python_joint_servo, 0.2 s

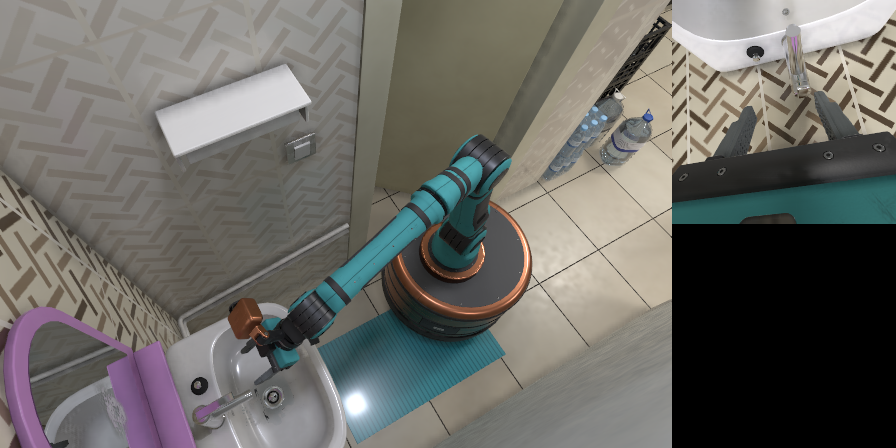R joints -14 11 87 -17 37 23, 908 164 1027, 73 1 -68, -1 100 0, 70. Camera 829 424 2103, -22 -41 -88, -88 47 0
arm.servo_j([-0.243, 0.196, 1.526, -0.297, 0.638, 0.397])
arm.gripper.move(0.070)

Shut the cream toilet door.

arm.servo_j([-0.222, 0.076, 1.659, -0.284, 0.633, 0.379])
